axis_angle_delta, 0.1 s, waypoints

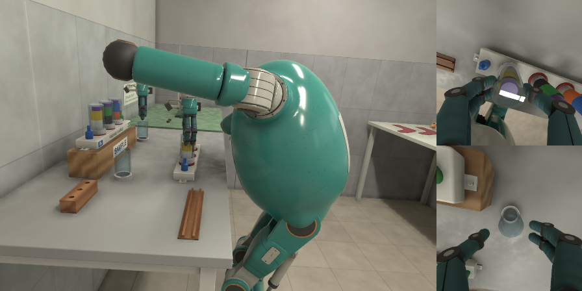R 643 -230 129, 0 0 -100, 49 -87 0, 66, tips 0 -42 146, 12 41 147, -12 41 147. L 305 52 123, 0 0 -100, 53 -85 0, 42, tips 0 29 145, 12 -29 146, -12 -29 146. Base. Camera -35 958 386, 23 -93 -28, -96 -26 7

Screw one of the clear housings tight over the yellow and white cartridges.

right position: 0.0 0.0 0.1; rotation: 0.07 -0.11 -0.99 0.4; gripper: 6.7; thumb: 0.0 0.0 0.0; index: 0.0 0.1 0.0; middle: 0.0 0.0 0.0
left position: -0.1 -0.1 0.0; rotation: -0.01 -0.02 -1.00 27.0; gripper: 2.8; thumb: 0.0 -1.8 -0.6; index: 0.0 1.5 -0.4; middle: 0.0 1.5 -0.4
base: 0.0 0.0 0.0
